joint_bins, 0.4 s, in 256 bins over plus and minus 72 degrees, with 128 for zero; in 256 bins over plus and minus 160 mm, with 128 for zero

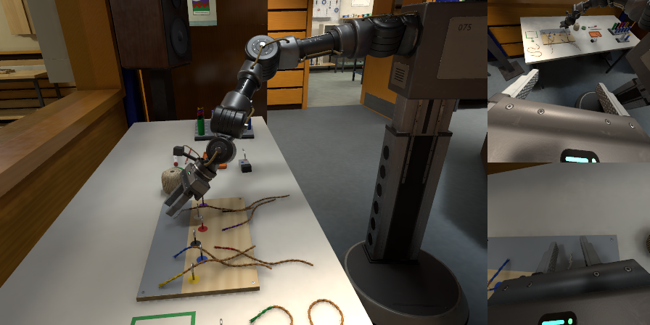R joints 65 79 -107 66 -25 -29 -33, 405 -874 45, 26 -68 -68, -93 -36 0, 43. L joints 101 32 -74 86 -62 46 -120, 540 59 457, -21 -82 -53, -96 28 -7, 110. Torso joints 776. Camera 1092 -618 492, -91 -7 -42, -6 100 -2

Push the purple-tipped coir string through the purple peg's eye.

137 138 136 152 111 113 128 116 128 128 128 128 128 128 128 255 128
